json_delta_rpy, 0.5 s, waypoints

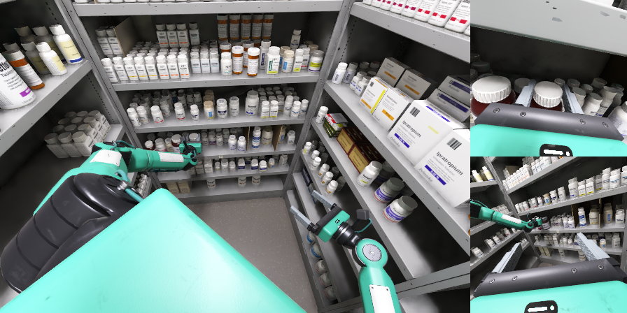R 514 79 242, 23 97 -7, 96 -24 -15, 110. L 593 752 113, 76 65 -7, 65 -76 0, 52. Camera 113 51 810, 53 44 -73, 64 -77 0

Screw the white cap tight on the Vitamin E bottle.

{"right": {"position": {"x": 0.6, "y": 0.6, "z": -0.3}, "rotation": {"roll": 0.0, "pitch": 0.0, "yaw": -0.1}}, "left": {"position": {"x": -2.2, "y": -2.1, "z": -9.5}, "rotation": {"roll": -0.8, "pitch": 1.2, "yaw": -15.4}, "grip": 0.37}}
